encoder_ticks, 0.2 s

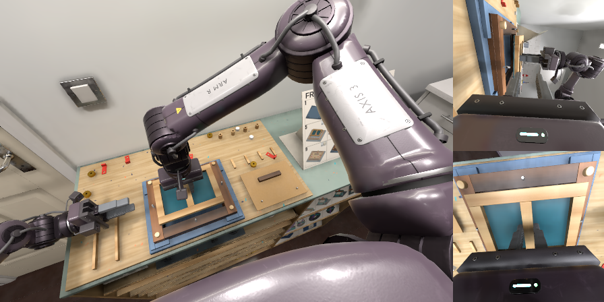R joints 109 7 -123 100 -57 13 1, 429 -4 92, 0 0 -100, -1 100 0, 19. L joints 24 61 -49 87 -44 63 110, 428 166 116, 1 -100 0, 0 0 100, 30. Torso joints 822. Base. Camera 127 -24 637, 58 -22 -78, -35 -94 0
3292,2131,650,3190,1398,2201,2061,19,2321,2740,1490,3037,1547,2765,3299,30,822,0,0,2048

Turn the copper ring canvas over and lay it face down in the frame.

3285,2133,649,3181,1400,2211,2058,0,2322,2740,1489,3036,1546,2765,3299,30,822,0,0,2048
